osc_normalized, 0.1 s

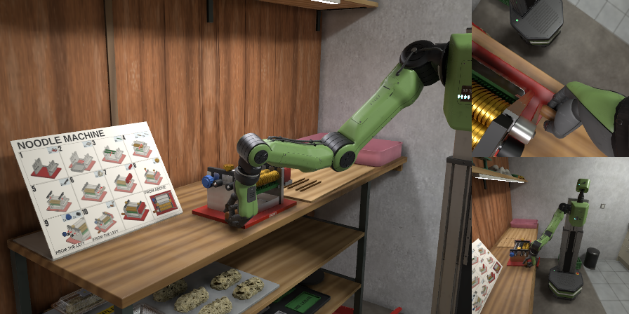R 544 -447 40, 8 -82 -57, -9 57 -82, 7, tips 15 38 123, 24 62 127, 6 58 125, -10 42 57. Base. Camera 1337 455 469, -65 -72 -22, -74 67 0

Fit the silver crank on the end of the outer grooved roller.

[0.000, 0.000, 0.000, 0.000, 0.000, 0.000, 0.71, 0.000, -0.014, 0.000, 0.000, 0.013, 0.001, 0.000, 0.007, 0.001, 0.000, 0.000, 0.000, 0.000, 0.000, 0.000]
